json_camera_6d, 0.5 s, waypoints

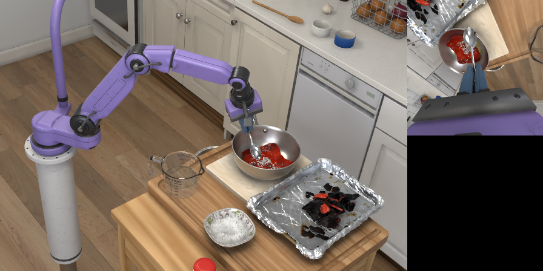R 127 -26 1754, 15 59 80, -94 34 -7, 8. Camera 1324, 6 -78 -63
{"arm": {"position": [0.127, -0.026, 1.754], "rotation": [0.309, 0.736, -0.602, -0.939, 0.336, -0.071], "gripper": 0.008}}

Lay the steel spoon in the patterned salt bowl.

{"arm": {"position": [0.035, 0.141, 1.684], "rotation": [0.593, 0.365, -0.718, -0.801, 0.362, -0.477], "gripper": 0.000}}
